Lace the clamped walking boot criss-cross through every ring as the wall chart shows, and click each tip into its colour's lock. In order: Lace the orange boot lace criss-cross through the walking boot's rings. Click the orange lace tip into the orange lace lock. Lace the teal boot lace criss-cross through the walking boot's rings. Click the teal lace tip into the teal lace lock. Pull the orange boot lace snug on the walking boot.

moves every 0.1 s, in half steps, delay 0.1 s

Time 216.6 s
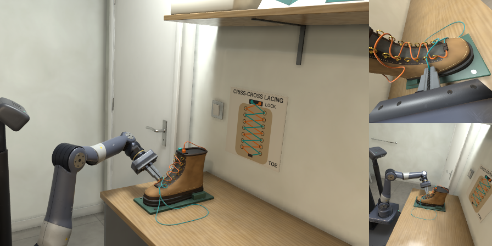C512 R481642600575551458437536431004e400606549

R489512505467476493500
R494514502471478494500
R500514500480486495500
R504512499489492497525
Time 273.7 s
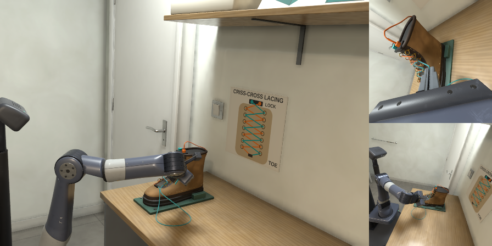C512 R503626572515553583573551454002e410605526

R479472485481556535500
R478474490485558534500
R476474495492558531500
R475472499498560528500
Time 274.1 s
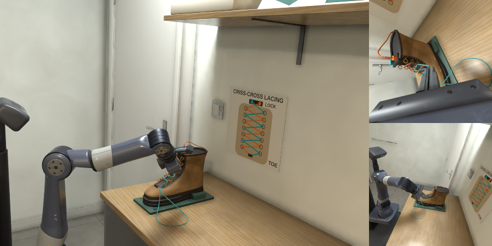C512 R499620569531570564532556424002e400603527

R476472505504560522500
R476474511513562515500
R474480518519562507500
R476484524525562501500
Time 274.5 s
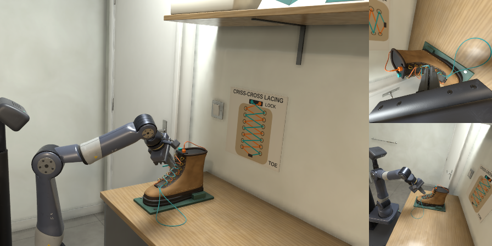C512 R493614571548574547480562424002e387602525

R485492527529560494500
R494502529530556489500
R501510527527544486500
R507514523523532485500
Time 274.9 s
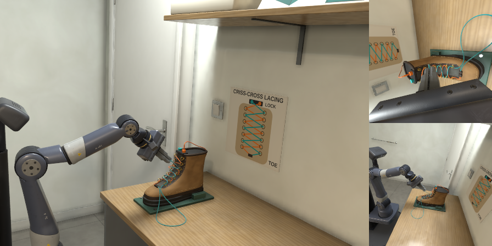C512 R490612576569563537458575449002e378603521

R508514521519526486500
R507514519516524485500
R509514518515520485500
R511514518515518487500
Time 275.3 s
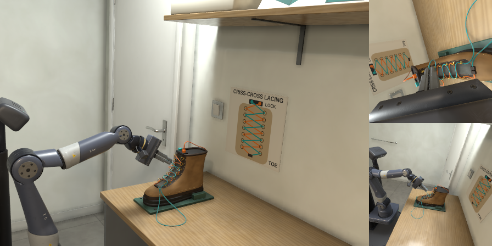C512 R492615581583548529460587470002e376604516

R511514516514518490500
R511512518513518488500
R516514520513518488500
R521514523512514490500
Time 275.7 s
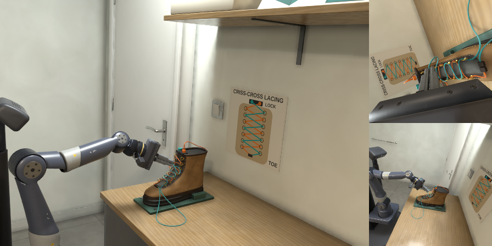C512 R494618585590537522465593485002e379603516

R520510517507508494500
R515506508503504497500
R507500502
hold
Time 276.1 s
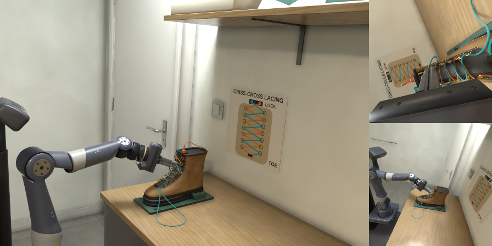C512 R498621589593531517470595492002e383602520

hold
hold
hold
hold
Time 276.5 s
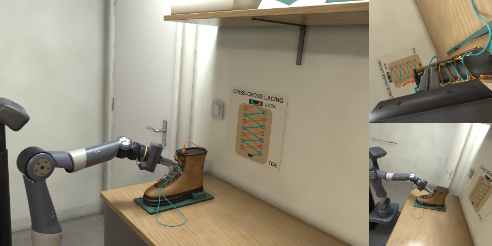C512 R498620589593531517470595493002e384602520

hold
R502500499
hold
hold
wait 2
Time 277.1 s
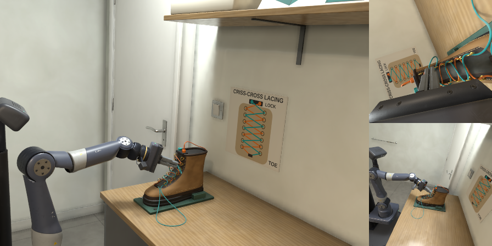C512 R498621589593531517470595493002e384602520

R509498504498502499500
R515498508495502497500
R509500510498504499500
R500498508498504499500
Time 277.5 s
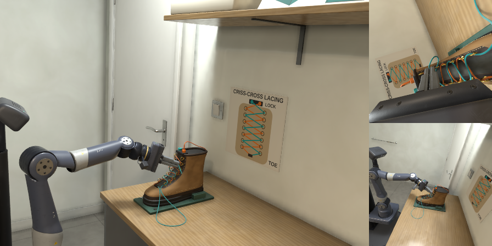C512 R500620591594531515471595491002e386602522

R496498507498504499500
R495500506500504500500
hold
hold
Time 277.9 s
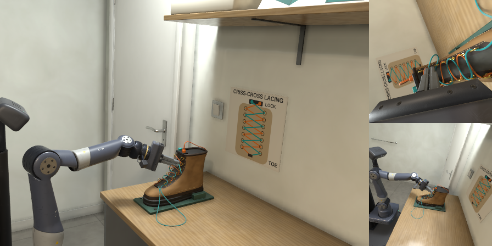C512 R500620592594530513471595491002e387602523

hold
hold
hold
R503500510500484500500
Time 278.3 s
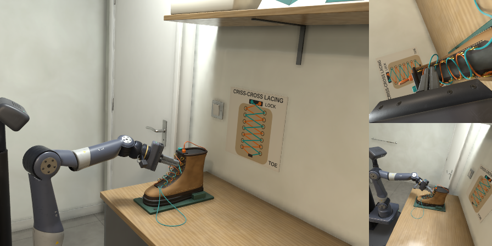C512 R500620592594530513471595491002e387602523

R504502520502468499500
R501500518504468499500
R499498517504472501500
R496500522502478501500
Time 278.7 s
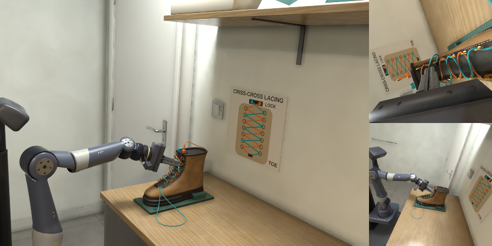C512 R500621595591530529473595487002e385602522

R493500525502484499500
R494502523499488498500
R498502515498490499512
R501504510
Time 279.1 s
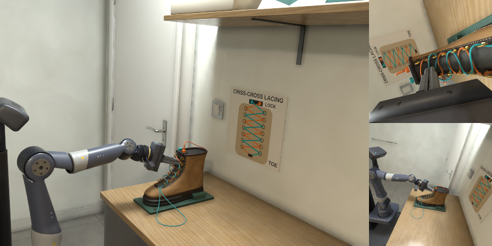C512 R498620598587529540475596485002e383602521

R502502508500496500500
hold
hold
R499498504
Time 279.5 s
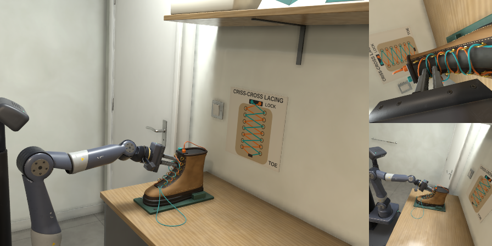C512 R498621599586530542475595483012e383602521

R492496500500500500508
R482496497500502500500
R474496497499504498500
R471500502498506499500
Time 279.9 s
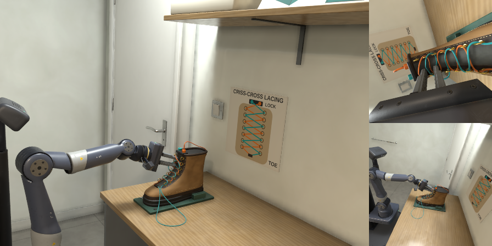C512 R496620599586530541475595484020e382603520

R473498508498506501500
R477496509
R490498501
hold
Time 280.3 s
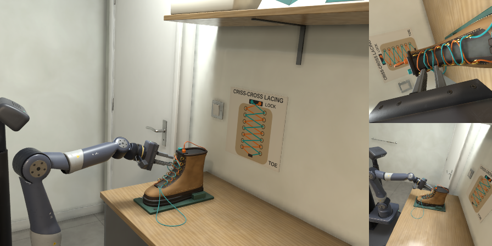C512 R492620599588530537475595484021e381603518

hold
hold
R503506510489506499497
R504510522476512496500
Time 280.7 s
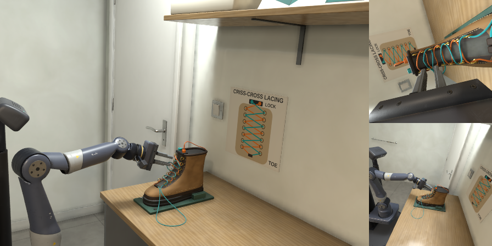C512 R492620599588530537475595483020e381603517

R506514529466518497500
R506514529462520497500
R509512524468518497500
R515510515474514497500
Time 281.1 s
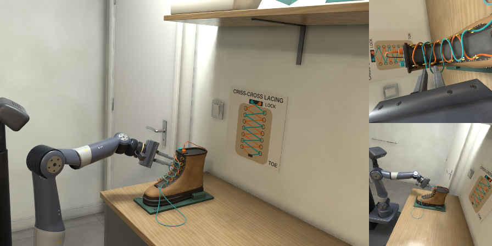C512 R493623606592535516473589462018e389602526

R516508506480510497500
R515506500487506499483
hold
R503500497
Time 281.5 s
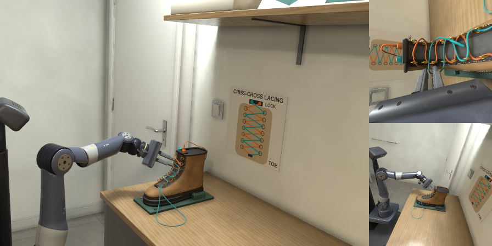C512 R496625607593536506471584453005e395603534

hold
hold
hold
hold
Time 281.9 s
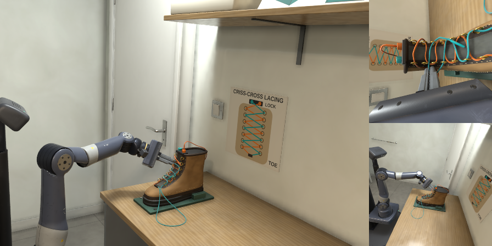C512 R496625607593535506471584453002e395603534

hold
R490496495
R482494488
R477494479
R477494471
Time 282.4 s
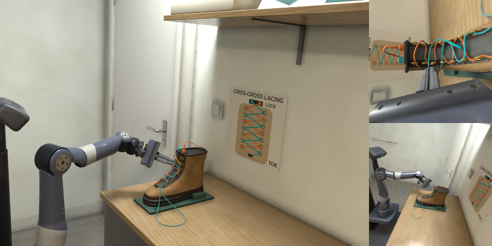C512 R493624605593535506471584453002e393602531

R482494466
R489498463
R497502468
R500502473500500500510
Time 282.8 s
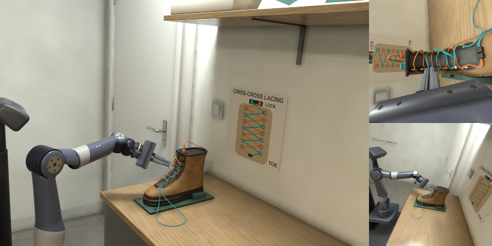C512 R490623598593535506471584454002e389602526

R499500484
hold
hold
R500500500
R489496499
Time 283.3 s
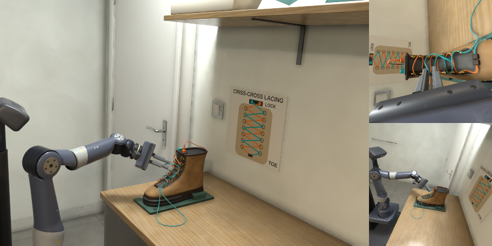C512 R490624596593535506471584453012e387602523

R476490496498500501500
R469486492496494501500
R468486489493484504506
R476488482484470509500
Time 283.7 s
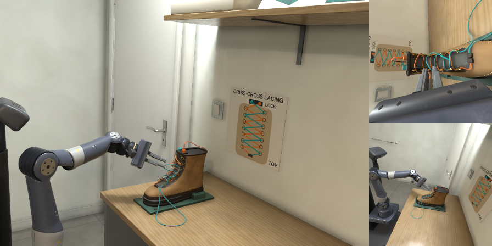C512 R484621594592537510473582449015e384603518

R488490474479458512500
R495492476480460510500
R497494482483468507500
R498496486486470508500
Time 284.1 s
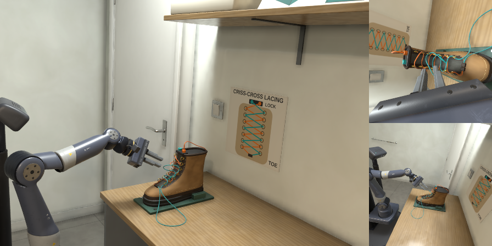C512 R482620590584547528484571432018e377604512

R497494484486470508500
R497494482484468509500
R497496484484468509500
R499498490489480505500
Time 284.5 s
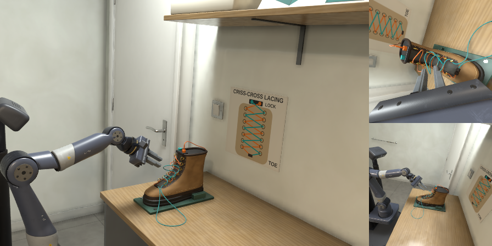C512 R481619587574555540494563423018e373604513

R499500496496492501500
R500500500
hold
hold
hold
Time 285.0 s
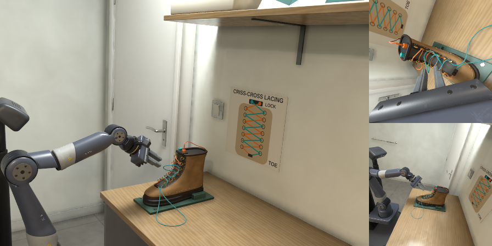C512 R481619586570557542499561420018e373604514

R510506497493498496495
R520514498485496492500
R533522499478492488500
R543528498473490485500
R546530499471490485500
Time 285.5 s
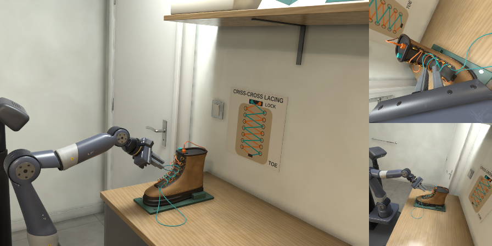C512 R486622586572558538506549413013e377603517

R540526501473490485500
R528518502480492489500
R516512504490496495500
hold
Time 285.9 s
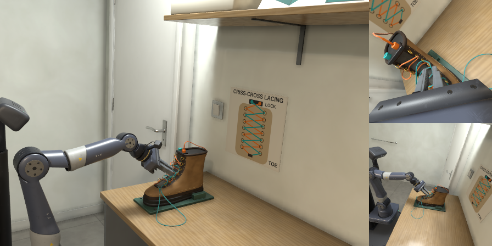C512 R493627586575558533515533407013e380603520

hold
hold
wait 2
R504504501
R511508503
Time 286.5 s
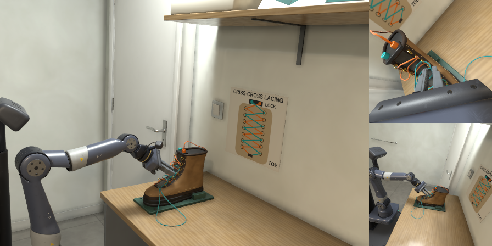C512 R494628586575557533516532407013e381603520

R514510504
R512508505
R507506502
R502502501
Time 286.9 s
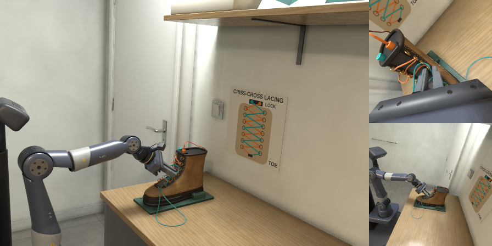C512 R497630587575557533516532407013e383602522

hold
R500498500500500500487
hold
hold
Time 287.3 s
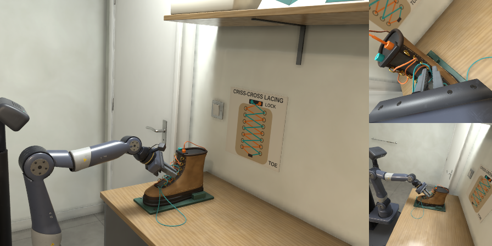C512 R497630587575557532516532406012e383602522

hold
hold
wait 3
R498496507
hold
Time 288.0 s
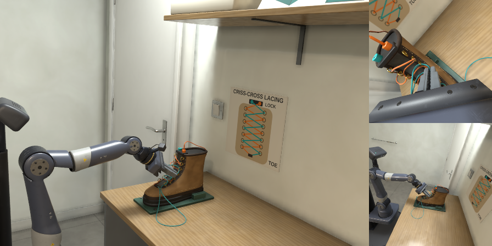C512 R497630587575558531515531406005e383602522

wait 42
R498496507502498499510
R497496505
R494494500
R488490493
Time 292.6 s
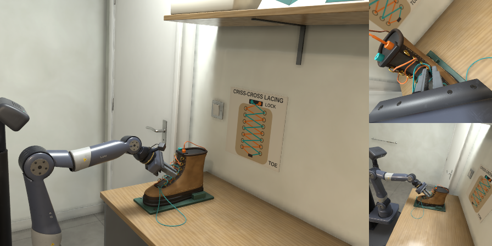C512 R497630587575558532516531406015e383602522

R483488492
R484486494
R486488494
R490492495
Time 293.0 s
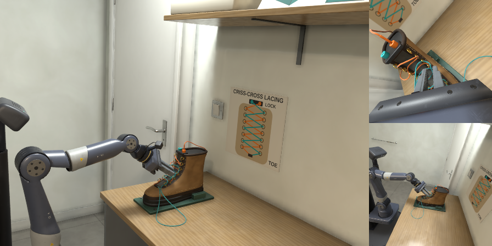C512 R493627586575557532516531406015e380603519

R497496497
hold
hold
hold
